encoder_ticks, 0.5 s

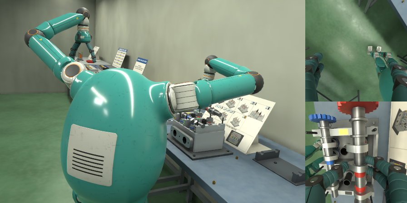R joints 90 70 -63 98 105 -97 94, 462 -239 1065, -4 9 -100, 72 -69 -9, 28, tips 0 -22 145, 12 23 146, -12 23 147. L joints 147 100 -106 95 -62 115 -65, 338 429 1256, 0 0 -100, 0 -100 0, 126, tips 0 75 145, 12 -74 147, -12 -74 147. Torso joints 482. Base. Camera -881 -451 1400, 91 33 -24, 36 -93 7
3073,2842,1336,3159,3240,950,3114,28,0,-22,145,12,23,146,-12,23,147,3720,3182,840,3124,1340,3362,1311,126,0,75,145,12,-74,147,-12,-74,147,482,0,0,2048

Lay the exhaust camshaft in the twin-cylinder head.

3054,2838,1328,3156,3221,964,3097,13,0,5,132,12,0,137,-12,-2,137,3715,3182,837,3125,1340,3358,1309,126,0,75,145,12,-74,147,-12,-74,147,484,0,0,2048
